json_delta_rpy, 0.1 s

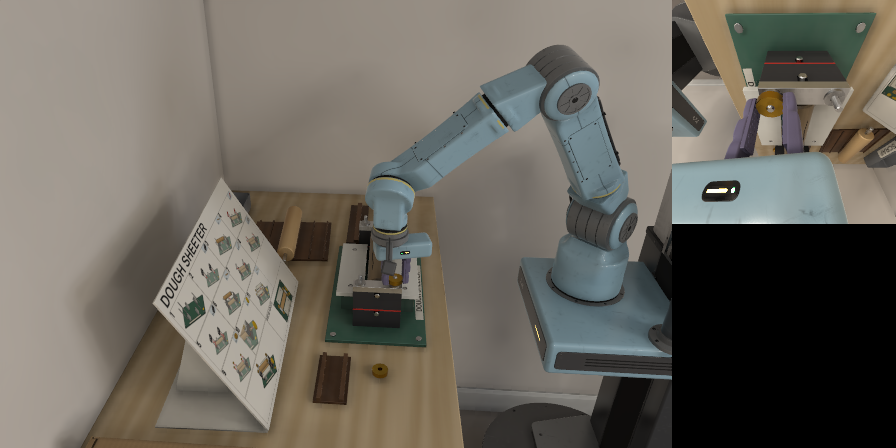R 507 193 125, -1 0 -100, 98 21 -1, 27. Base. Camera 521 1126 783, 8 -86 -50, -100 -9 -1

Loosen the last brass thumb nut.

{"arm": {"position": {"x": -2.3, "y": 2.4, "z": -1.0}, "rotation": {"roll": 0.0, "pitch": 0.0, "yaw": 12.2}, "grip": 0.26}}
